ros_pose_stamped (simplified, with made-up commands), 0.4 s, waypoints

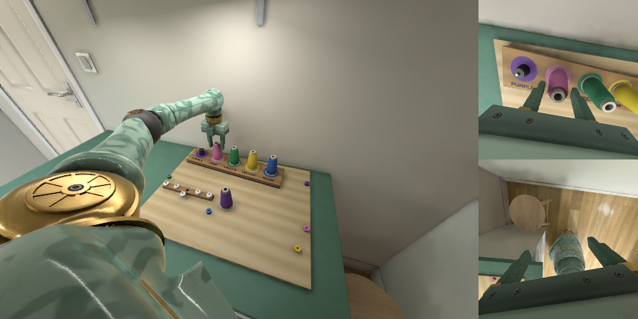R 388 -326 220, -1 0 -100, -65 -76 1, 110. L 488 607 108, 0 0 -100, 44 -90 -1, 49. Base. Head 48 39. Camera 139 64 545, 52 58 -63, 74 -67 0
right_pose: {position: {x: 0.3881, y: -0.3261, z: 0.2197}, orientation: {x: 0.939, y: -0.345, z: -0.002, w: 0.002}}
right_gripper: {position: 0.1100}
left_pose: {position: {x: 0.4878, y: 0.6067, z: 0.1075}, orientation: {x: -0.974, y: -0.224, z: 0.001, w: 0.003}}
left_gripper: {position: 0.0493}
base: {forward: 0.0000, left: 0.0000, turn_left: 0.000}
head: {pan: 0.839, tilt: 0.683}

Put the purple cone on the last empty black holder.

right_pose: {position: {x: 0.3881, y: -0.3262, z: 0.2197}, orientation: {x: 0.939, y: -0.345, z: -0.002, w: 0.002}}
left_pose: {position: {x: 0.4853, y: 0.6019, z: 0.1359}, orientation: {x: -0.974, y: -0.225, z: 0.001, w: 0.002}}
base: {forward: 0.0001, left: 0.0000, turn_left: 0.000}
head: {pan: 0.837, tilt: 0.684}
